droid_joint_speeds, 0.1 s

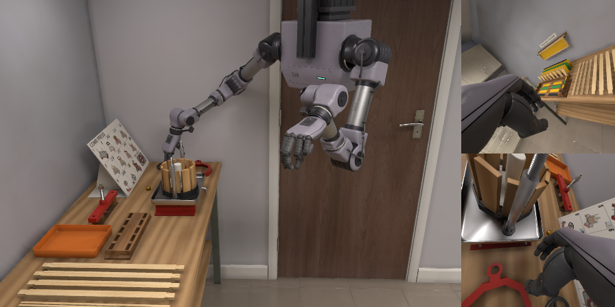R joints -20 55 88 53 -52 -6, 313 -601 110, -34 -10 -93, 93 6 -35, 50, tips 16 14 124, 23 78 125, 5 79 125, -11 40 66, -27 38 59. L joints 15 2 132 -1 -92 -1, 508 288 410, 29 6 -95, -96 0 -29, 22, tips 15 -28 124, 22 -66 126, 5 -65 125, -11 -40 66, -27 -37 60. Torso joints 785. Base. Camera 1259 910 815, -61 -71 -36, -75 66 -3

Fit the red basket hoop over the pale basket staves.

[-0.09, -0.10, -0.53, 0.84, 0.47, -1.17, 0.48, 0.000, 0.000, 0.000, 0.000, 0.000, 0.000, 0.000, 0.000, 0.000, 0.000, 0.000, 0.000, 0.000, 0.000, 0.000, 0.00, -0.01, 0.00, 0.00, 0.00, 0.00, 0.77, 0.000, 0.000, 0.000, 0.000, 0.000, 0.000, 0.000, 0.000, 0.000, 0.000, 0.000, 0.000, 0.000, 0.000, 0.000, 0.000, 0.000, 0.000, 0.00]
